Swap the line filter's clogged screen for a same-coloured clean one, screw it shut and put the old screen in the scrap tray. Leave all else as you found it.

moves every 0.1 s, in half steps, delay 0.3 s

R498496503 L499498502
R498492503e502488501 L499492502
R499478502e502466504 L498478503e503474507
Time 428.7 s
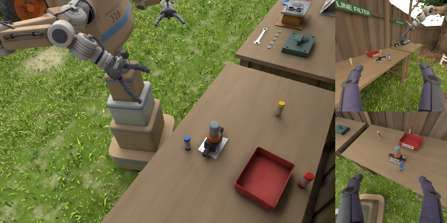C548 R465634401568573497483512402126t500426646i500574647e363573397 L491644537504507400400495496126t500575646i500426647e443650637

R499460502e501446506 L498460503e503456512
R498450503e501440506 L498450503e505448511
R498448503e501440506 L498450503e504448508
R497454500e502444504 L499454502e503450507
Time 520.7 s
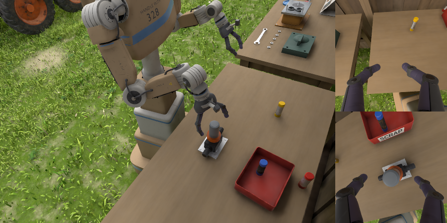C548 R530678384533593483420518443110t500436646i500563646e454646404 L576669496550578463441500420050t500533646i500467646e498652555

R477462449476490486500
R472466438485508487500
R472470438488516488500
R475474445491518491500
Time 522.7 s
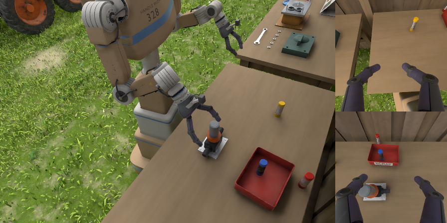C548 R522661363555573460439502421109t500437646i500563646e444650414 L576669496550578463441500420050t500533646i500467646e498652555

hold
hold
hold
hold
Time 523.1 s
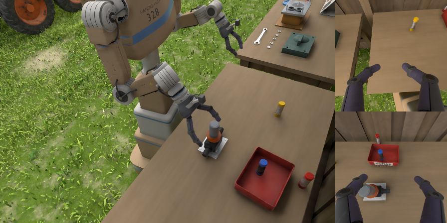C548 R522661363555573460439502421109t500437646i500563646e444650414 L576669496550578463441500420050t500533646i500467646e498652555

done
